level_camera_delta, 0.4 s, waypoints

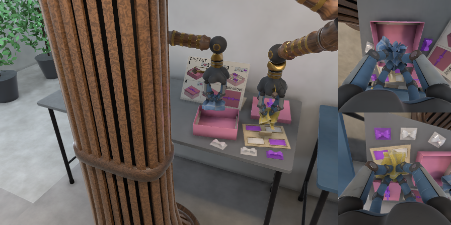R 447 673 1104, 0 100 1, -51 0 86, 9, tips 0 -17 175, 16 -2 176, 0 11 176, -16 -1 175. L 217 674 1247, 0 100 0, -52 0 85, 5, tips 0 13 176, 15 0 175, 0 -12 175, -18 1 174. Base. Camera 858, -1 52 86, 100 3 0

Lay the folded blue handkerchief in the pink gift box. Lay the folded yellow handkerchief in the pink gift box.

R501500500500500500491t500518489i471502480m500470478r528501481 L522607504500502500495t500480487i473500481m500528480r525499483 B500500500
